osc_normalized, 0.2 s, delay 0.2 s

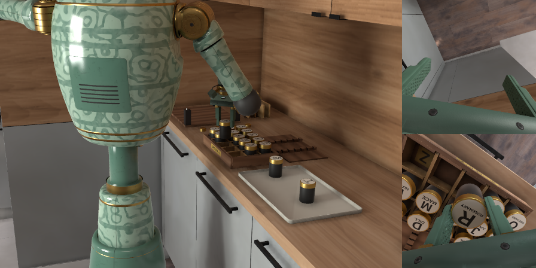R 348 -291 131, -1 -1 -100, 25 97 -2, 47. L 426 369 363, 0 0 -100, 0 100 0, 110. Base. Camera -1504 -577 674, 93 19 -30, 21 -98 1

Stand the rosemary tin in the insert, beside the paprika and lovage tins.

[-0.003, -0.001, -0.158, 0.000, 0.000, 0.000, 0.26, 0.000, 0.000, 0.000, 0.000, 0.000, 0.000, -1.00, 0.000, 0.000, 0.000]
